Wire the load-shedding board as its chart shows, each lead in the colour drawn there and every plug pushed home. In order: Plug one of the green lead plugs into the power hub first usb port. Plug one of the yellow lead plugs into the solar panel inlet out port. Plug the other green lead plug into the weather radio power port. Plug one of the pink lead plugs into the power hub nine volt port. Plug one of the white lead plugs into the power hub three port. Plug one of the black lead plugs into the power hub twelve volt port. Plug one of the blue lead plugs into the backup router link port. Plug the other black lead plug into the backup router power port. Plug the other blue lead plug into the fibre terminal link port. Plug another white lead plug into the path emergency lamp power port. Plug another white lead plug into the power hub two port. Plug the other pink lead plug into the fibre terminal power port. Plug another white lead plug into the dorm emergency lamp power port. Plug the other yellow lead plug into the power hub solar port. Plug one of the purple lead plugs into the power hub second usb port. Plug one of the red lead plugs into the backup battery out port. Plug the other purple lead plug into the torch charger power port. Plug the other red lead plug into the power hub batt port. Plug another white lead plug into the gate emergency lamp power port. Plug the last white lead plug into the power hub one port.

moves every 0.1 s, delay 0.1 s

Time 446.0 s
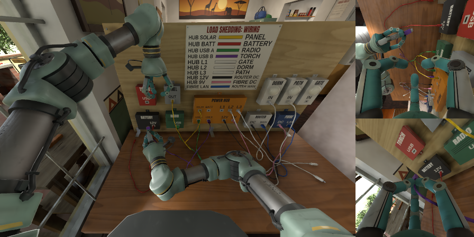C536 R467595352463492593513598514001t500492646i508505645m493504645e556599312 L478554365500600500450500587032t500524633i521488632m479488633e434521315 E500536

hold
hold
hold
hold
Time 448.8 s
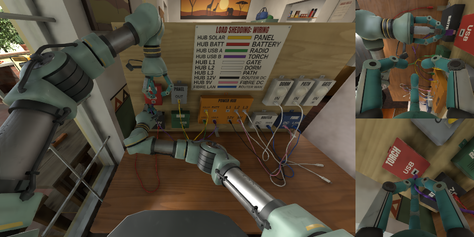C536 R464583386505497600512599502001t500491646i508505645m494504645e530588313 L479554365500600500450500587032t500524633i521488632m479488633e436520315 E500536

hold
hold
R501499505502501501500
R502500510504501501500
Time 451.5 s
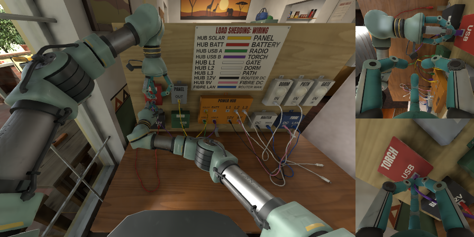C536 R465583394506493600511599506000t500492646i509504645m494503644e528585314 L479554365500600500450500587032t500524633i521488632m479488633e436521315 E500536

hold
Rt500513493i483491490m514492491
Rt500515492i481490488m516491489
hold
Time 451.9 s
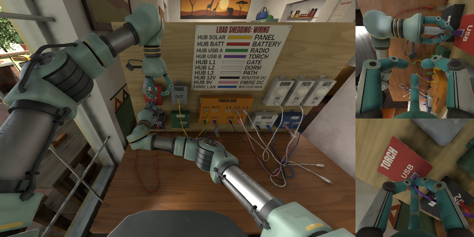C536 R465583393506493600511599506000t500491646i509504645m494503645e529586313 L479554365500600500450500587032t500524633i521488632m479488633e436520315 E500536

hold
R501498498
R501498499t500508494i488494492m509495493
Rt500495498i502502498m496503499
R501498497t500486501i511507501m486508502
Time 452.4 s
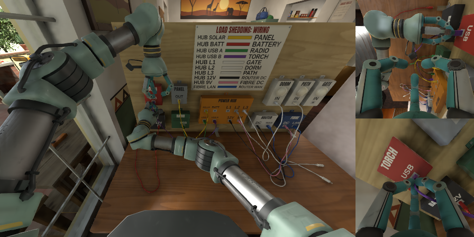C536 R465583394506493600511599506001t500491646i509504645m494503644e529586313 L479554365500600500450500587032t500524633i521488632m479488633e436520315 E500536

R501493488t500485501i513508501m484509502
R502487478i512507503
R506479467t500496500i505503501m494503501
R514475460500499500500m499501500
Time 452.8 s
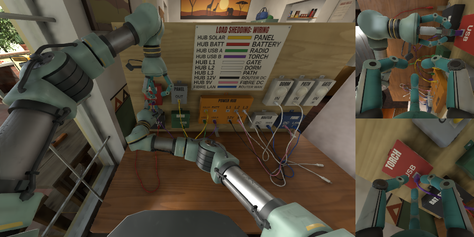C536 R465581389506493600511599506032t500476646i521512646m479512646e529587313 L479554365500600500450500587032t500524633i521488632m479488633e436520315 E500536

R530481460500496499500e539512504
R548491465500494498500m501500500
R561502472499492498500
R566508476499491498500
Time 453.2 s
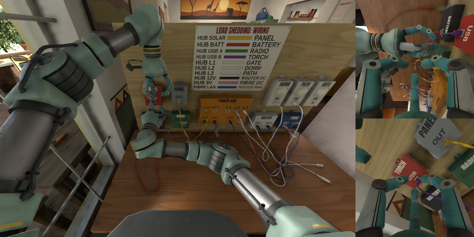C536 R478576376499494600512599506032t500476646i521512647m479512646e548593315 L479554365500600500450500587032t500524633i521488632m479488633e436521315 E500536

R567510479499490498500
R566511479499490498500e587498490
R566512479498490498500e588491485
R566512478498491498500e588484480
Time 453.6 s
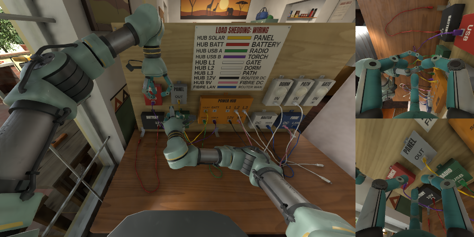C536 R500580369487496599513599506032t500476646i521512647m479512646e577594311 L479554365500600500450500587032t500524633i521488632m479488633e435521315 E500536

R566512479498491498500e588479473
R566511479498491498500e586476465
R562510480498491498500
R556509481499491498500
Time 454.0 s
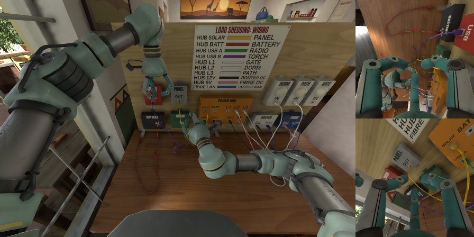C536 R520584363478498597515599505032t500476646i521512647m479512646e599589304 L479554365500600500450500587032t500524633i521488632m479488633e435520315 E500536

R545507485499493499500
R533506489499495499500
R519503493
hold
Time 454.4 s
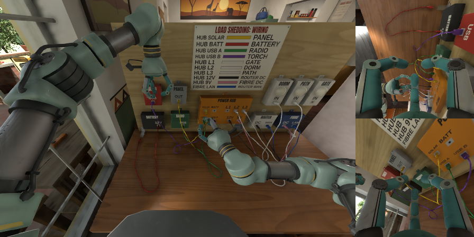C536 R534587359470500595516599505032t500476646i521512647m480512646e619581291 L479554365500600500450500587032t500524633i521488632m479488633e435520315 E500536

R501499498500499500500
hold
hold
hold
B500497500
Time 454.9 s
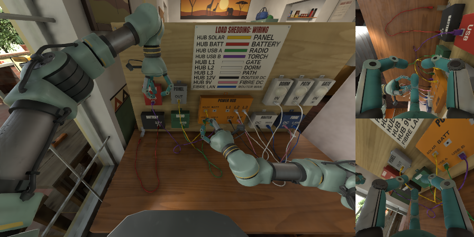C536 R536587358469500595516599505032t500476646i521512647m480512646e622580288 L479554365500600500450500587032t500524633i521488632m479488633e435520315 E500536

B500486500
B500472499
B499460499
B499452498
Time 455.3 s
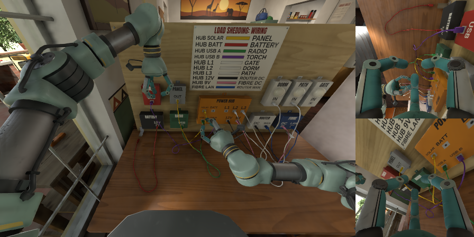C536 R537587358469500595516599505032t500476646i521512647m480512646e628580287 L480554365501600500450501587032t500524633i521488632m479488633e442520315 E500536

B500447498
B500448498
B499454499
B499465499
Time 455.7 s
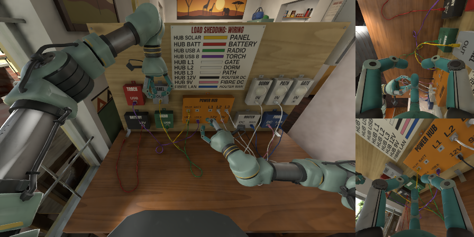C536 R535588358469500595515599505032t500476646i521512647m480512646e623580288 L479554365500600500450500587032t500524633i521488632m479488633e436520315 E500536

B500478500
B500491500
hold
hold
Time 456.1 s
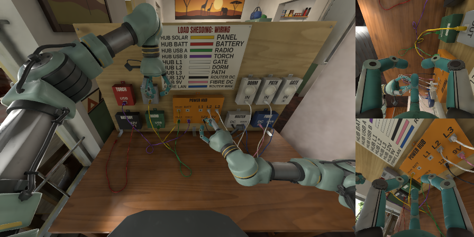C536 R534587358469500595515599505032t500476646i521512647m480512646e619580289 L477554365500600500450500587032t500524633i521488632m479488633e432521315 E500536

hold
hold
hold
hold
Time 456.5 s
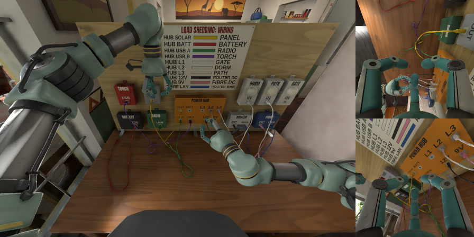C536 R536587358469500595516599505032t500476646i521512647m480512646e623580288 L479554365500600500450500587032t500524633i521488632m479488633e436520315 E500536

hold
hold
R491498505 L488504500t500496500i497502500m503502500
R483498513 L479509501t500498499i497502499m503502499
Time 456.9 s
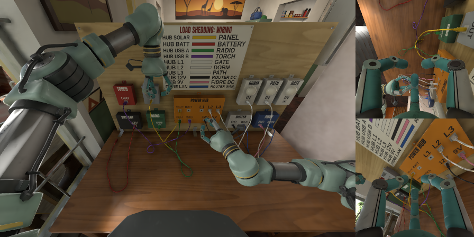C536 R536587358469500595516599505032t500476646i521512647m480512646e622580288 L479554365500600500450500587032t500524633i521488632m479488633e435520315 E500536

R472498521 L464516503500499500500t500497500i498501500m503502500
R461498524 L452520505t500499499i498501499m503501499
R451498517500500499500 L443524507500498500500t500496498i495503497m505503497
R445498504 L439526507t500500499i499501500m501501500e460521495
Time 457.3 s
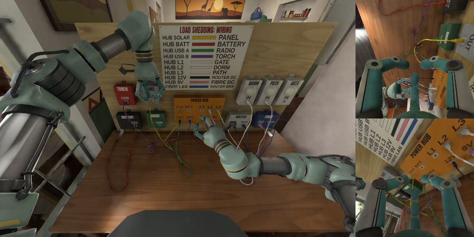C536 R526587365469500595516599505032t500476646i521512647m480512646e611583298 L466560367500600500450500586024t500520632i518490632m483490632e423526315 E500536

R448498487 L438527507t500498499i496502499m504502498
R456498475e458520519 L438527506500499500500t500501502i502499502m498499502
R468498472 L439527506500498500500
R477498476 L440527507
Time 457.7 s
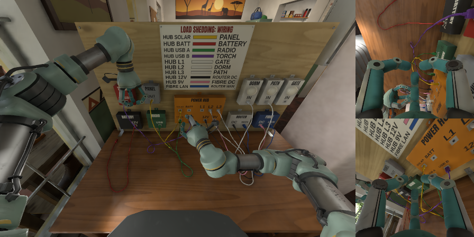C536 R509587361469500595517598505032t500476646i521512647m479512646e597590305 L446569370500600500448500586020t500519632i515491631m485491631e410534312 E500536

R487498485 L440527507
L440527507500499500500
L439527507501498500500
R501499499 L439527507
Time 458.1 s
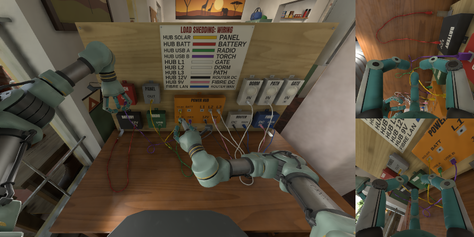C536 R505587357469500595517598505032t500476646i521512647m479512646e593593306 L425579373501600500447501585023t500520633i517490632m483490633e401543309 E500536

L440528507501498501500
L443531506
L455540505500499501500
L468550503
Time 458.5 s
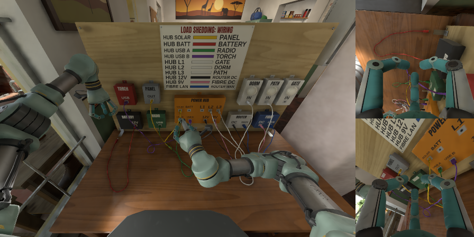C536 R505587357469500595517598505032t500476646i521512647m480512646e593593306 L404590376501600500445500584023t500520633i517490632m483490633e397551308 E500536

L484559501
L494564499
L499565498
L501565498
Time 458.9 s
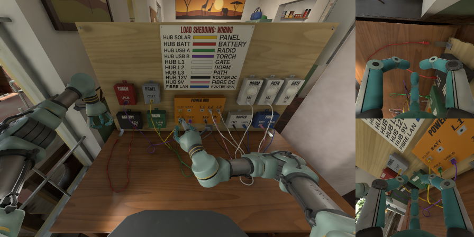C536 R505587357469500595517598505032t500476646i521512647m480512646e593593306 L398611377500600499445501583023t500520633i517490632m483490633e395564307 E500536

L501562498
L502557498
L502546498
L502534498
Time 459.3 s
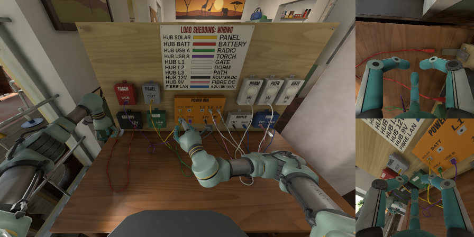C536 R505587357469500595517598505032t500476646i521512647m480512646e593593306 L398630377500600500445501583023t500520633i517490632m483490633e397573306 E500536

L501519498
hold
hold
hold
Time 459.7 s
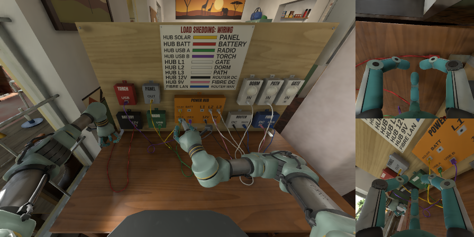C536 R505587357469500595517598505032t500476646i521512647m480512646e593593306 L398640377500600500445500583023t500520633i517490632m483490633e398577306 E500536

hold
hold
hold
L502497498
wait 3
L498508498500502500500
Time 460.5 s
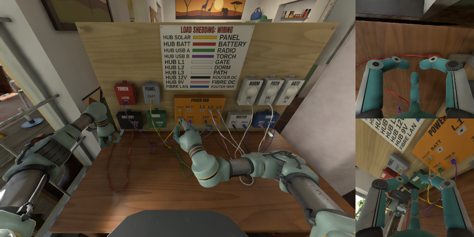C536 R505587357469500595517598505032t500476646i521512647m479512646e593593306 L398639377500600500445500584023t500520633i517490632m483490633e398577306 E500536

L496518498500505500500
L496527498500505500500
L497527498500504500500
L498522497
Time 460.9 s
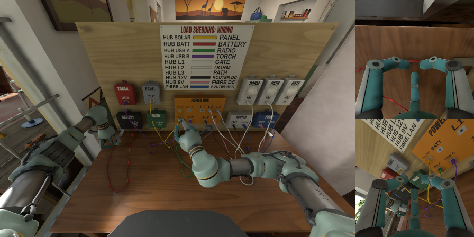C536 R505587357469500595517598505032t500476646i521512647m480512646e593593306 L397646377500600500449501586023t500520633i517490632m483490633e400580306 E500536

L500516497
hold
hold
hold
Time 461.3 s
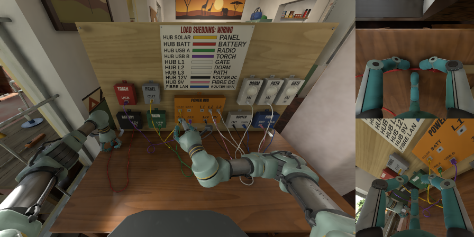C536 R505587357469500595517598505032t500476646i521512647m480512646e593593306 L396651377500600500450500587023t500519632i517490632m483490632e402582307 E500536

L501501498t500496500i497502500m503502500
Lt500495500i496502500m504502500
hold
L501500497t500496501i496502501m504502501
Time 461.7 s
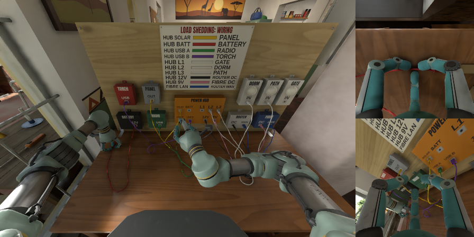C536 R505587357469500595517598505032t500476646i521512647m480512646e593593306 L396651377500600500450500587016t500515632i515492632m486492632e402582307 E500536

Lt500497501i496502501m504502501
Lt500497501
Lt500496500i496502500m504503500
Lt500496500i496502500m504503500
